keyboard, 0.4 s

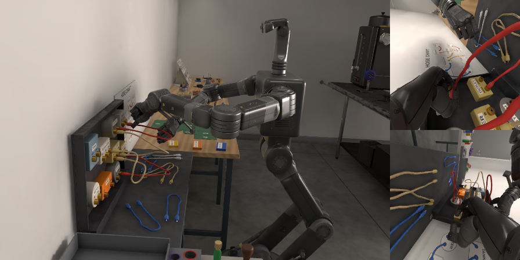R -158 547 1570, -82 56 -14, 17 -1 -99, 10, tips 18 29 106, 18 65 108, 6 43 74, -10 41 66, -21 39 59. L -245 428 1400, -72 69 2, -3 0 -100, 0, tips 18 -37 105, 19 -53 107, 6 -45 63, -10 -43 56, -22 -42 51. Base. Camera 1513, 1 29 96, 100 -4 0

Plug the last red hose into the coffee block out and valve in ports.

L> a11 e1 l1 thumb 0 -5 -3 index 1 4 -3
